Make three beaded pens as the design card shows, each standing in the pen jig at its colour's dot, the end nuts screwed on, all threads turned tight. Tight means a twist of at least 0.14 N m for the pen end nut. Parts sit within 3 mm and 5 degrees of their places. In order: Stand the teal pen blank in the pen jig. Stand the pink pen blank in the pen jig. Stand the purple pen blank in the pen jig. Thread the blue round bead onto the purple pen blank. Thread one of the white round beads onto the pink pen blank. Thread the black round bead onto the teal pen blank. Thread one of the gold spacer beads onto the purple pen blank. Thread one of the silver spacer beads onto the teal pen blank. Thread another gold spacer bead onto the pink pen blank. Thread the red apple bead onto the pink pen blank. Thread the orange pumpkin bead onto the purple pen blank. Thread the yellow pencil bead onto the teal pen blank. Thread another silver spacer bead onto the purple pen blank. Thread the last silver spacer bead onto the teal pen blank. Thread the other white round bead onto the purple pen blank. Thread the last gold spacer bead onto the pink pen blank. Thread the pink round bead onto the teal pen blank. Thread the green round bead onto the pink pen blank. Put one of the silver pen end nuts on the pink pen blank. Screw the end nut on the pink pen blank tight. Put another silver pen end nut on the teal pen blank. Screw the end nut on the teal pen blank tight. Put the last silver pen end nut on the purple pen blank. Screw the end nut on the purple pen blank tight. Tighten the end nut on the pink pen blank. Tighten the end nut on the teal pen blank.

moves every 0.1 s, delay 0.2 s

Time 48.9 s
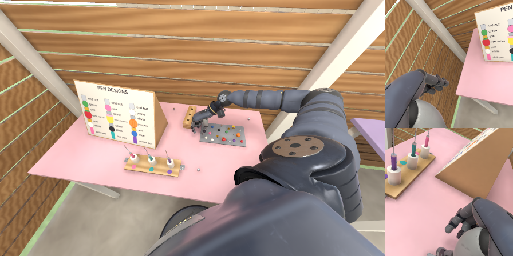C552 R516638360495596474401499514014t515526625i515567625m507544574r490541566l479539559e604565330 L375545267500600500556500417096t515512623i521394624m504394625r487393622l472396602e376543182 E466552

R535506533503498498500
R529505528502498499500
R521504520502498500500
R512503511
R505501504501500499500
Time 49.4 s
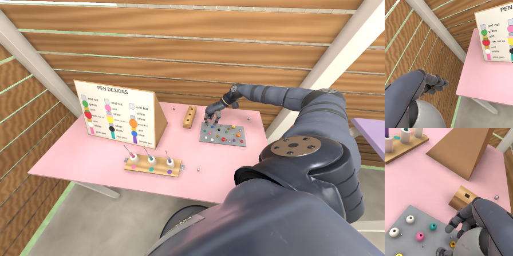C552 R532640376497598478401499511014t515526625i515567625m507544574r490541566l479539559e604565329 L375545267500600500556500417096t515512623i521394624m504394625r487393622l472396602e376543182 E466552

hold
hold
hold
R499509500e497500503
R499518499
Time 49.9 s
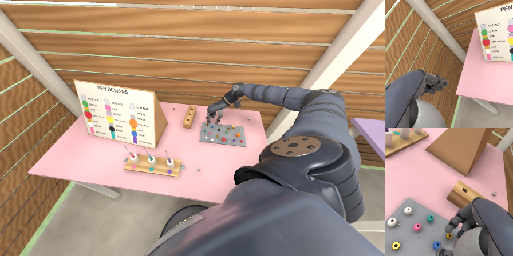C552 R534641377498598479401500510014t515526625i515567625m507544574r490541566l479539559e604566330 L375545267500600500556500417096t515512623i521394624m504394625r487393622l472396602e376543182 E466552

R499519499
R500515500
R500510500
R500507500
hold
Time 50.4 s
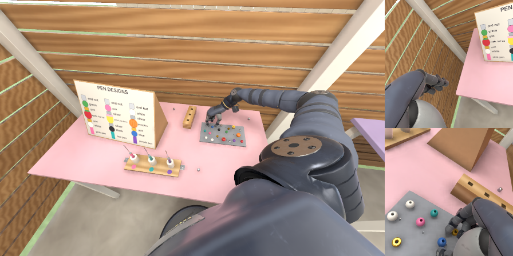C552 R534649377498598479401500510014t515526625i515567625m507544574r490541566l479539559e601568331 L375545267500600500556500417096t515512623i521394624m504394625r487393622l472396602e376543182 E466552

R500501500
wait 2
Rt500505500i500496500
hold
Rt500506500i500495500
Rt499506500i500495500
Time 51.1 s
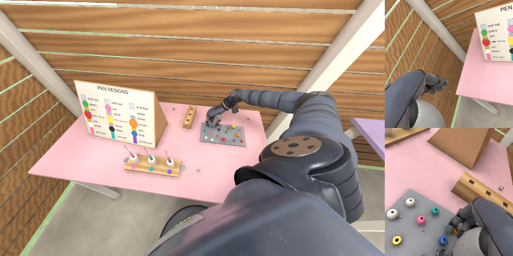C552 R534649377498598479401500511012t515527625i515565625m507544574r490541566l479539559e601569331 L375545267500600500556500417096t515512623i521394624m504394625r487393622l472396602e376543182 E466552

Rt499506499i500495500
Rt499507499i500495500
Rt500507499i501495500
Rt501505499i501496499m500500499r500500499
R499497499t500505498i501495498m500500497r500500497l500500498
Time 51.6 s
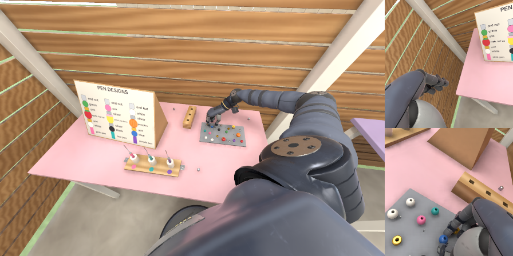C552 R534649377498598479401500511004t515533625i515560626m507544574r490541566l479539559e601569331 L375545267500600500556500417096t515512623i521394624m504394625r487393622l472396602e376543182 E466552

R499489499
R495482495500499500500m500500497r500500497l500500497
R486479486500497500500t501505499m500500497r500500497
R477478476500496500500
R470478469500495500500
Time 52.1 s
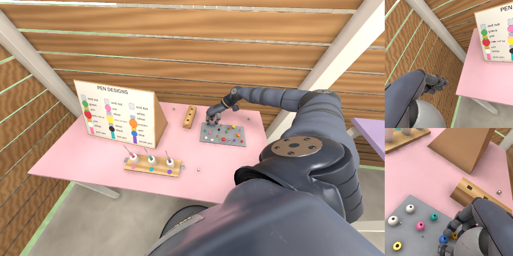C552 R531643374498598479400500508004t515533624i516559625m507544571r490540562l479539556e603566330 L375545267500600500556500417096t515512623i521394624m504394625r487393622l472396602e376543182 E466552

R467478466500494500500i500496499m500500499r500501499l500501499
R466478465499494500500
R466477465499494500500
R465477465500494501500
R466478465500494501500
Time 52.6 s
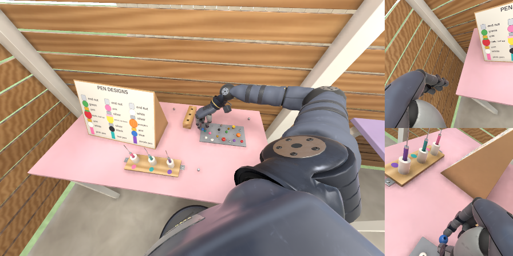C552 R516632359501598479400501499004t515533625i516559626m507544569r490541561l478540555e603564330 L375545267500600500556500417096t515512623i521394624m504394625r487393622l472396602e376543182 E466552

R466478465500494500500
R466478465499494500500e483504513
R466478465499494500500
R466478465500494500500
R466478465500494500500
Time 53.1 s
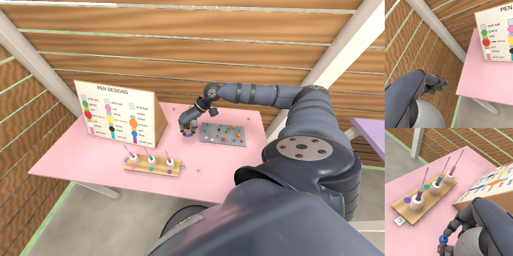C552 R498621340503598479401500488004t515533625i516559626m507544569r490541561l478540555e597566335 L375545267500600500556500417096t515512623i521394624m504394625r487393622l472396602e376543182 E466552

R467478467500494500500
R469480468500495501500
R474483473499496501500
R482488481499497500500
R490493489500498500500
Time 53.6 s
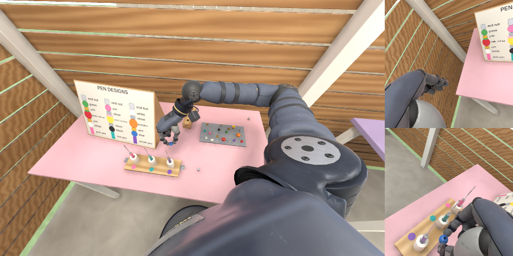C552 R479609321505598480403500477004t515533625i516559626m507544569r490541561l478540555e578571345 L375545267500600500556500417096t515512623i521394624m504394625r487393622l472396602e376543182 E466552

Re494498502
hold
hold
R500500500
R500500499
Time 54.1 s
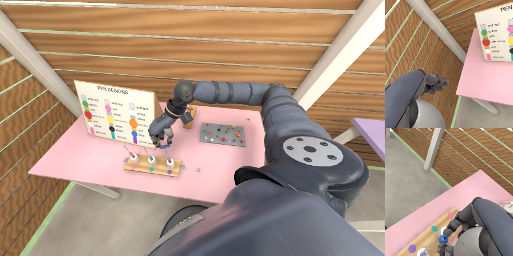C552 R476607318505598480403500476004t515533625i516559626m507544569r490541561l478540555e575571346 L375545267500600500556500417096t515512623i521394624m504394625r487393622l472396602e376543182 E466552

R501502497500500501500
R501503496
R501504497500500501500
R501505498
R500505499
R500505500
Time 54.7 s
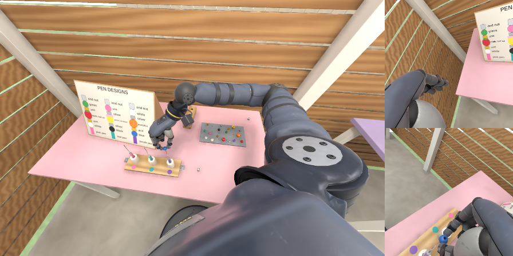C552 R476608317504598480403499476004t515533625i516559626m507544569r490541561l478540555e575571346 L375545267500600500556500417096t515512623i521394624m504394625r487393622l472396602e376543182 E466552

R500506500
R501509500
R500514500
R500520500
R500523500
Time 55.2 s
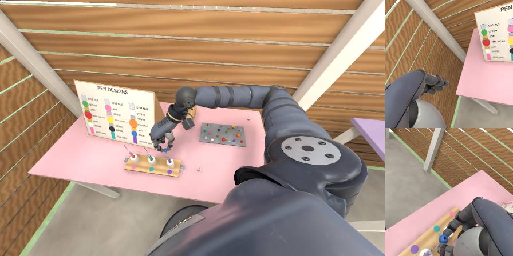C552 R477612317504598480403499476004t515533625i516559626m507544569r490541561l478540555e576574345 L375545267500600500556500417096t515512623i521394624m504394625r487393622l472396602e376543182 E466552

R501524500
R501523500
R501520500
R500514500
R500508500
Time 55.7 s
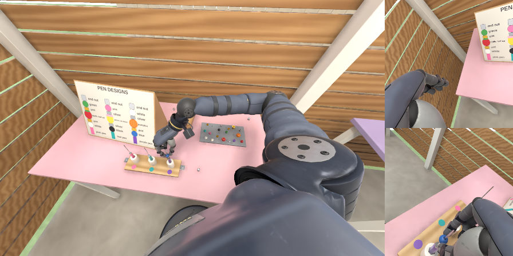C552 R477624317504598480403499476004t515533625i516559626m507544569r490541561l478540555e577578343 L375545267500600500556500417096t515512623i521394624m504394625r487393622l472396602e376543182 E466552

hold
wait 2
Rt500502499i500498499
Rt499500500i500499500
Rt500498500i500502500
Rt500497500i499503500
